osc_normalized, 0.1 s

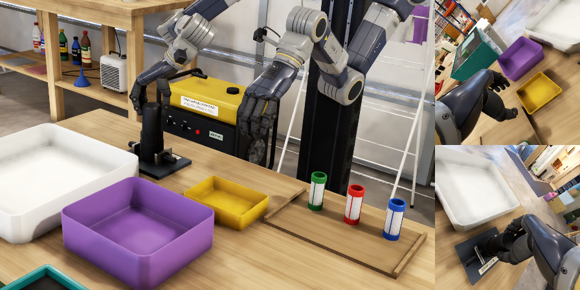R 507 -278 949, 0 0 -100, 43 -90 0, 44, tips 15 15 125, 21 74 126, 4 73 126, -12 71 122, -27 72 109. L 576 59 1009, 0 0 -100, -97 23 0, 56, tips 15 -11 124, 21 -82 126, 4 -82 125, -12 -83 122, -28 -85 109. Base. Camera 1531 510 1429, -79 -45 -41, -51 86 5

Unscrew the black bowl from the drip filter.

[0.000, 0.001, -0.006, 0.000, 0.000, 0.000, 0.40, 0.004, 0.033, -0.014, -0.002, -0.041, -0.005, -0.001, -0.008, -0.004, 0.000, 0.000, 0.000, 0.000, 0.000, 0.000, 0.000, 0.000, 0.000, 0.000, 0.000, 0.000, -0.17, 0.000, 0.000, 0.000, 0.000, 0.000, 0.000, 0.000, 0.000, 0.000, 0.000, 0.000, 0.000, 0.000, 0.000, 0.000, 0.000, 0.000, 0.000]
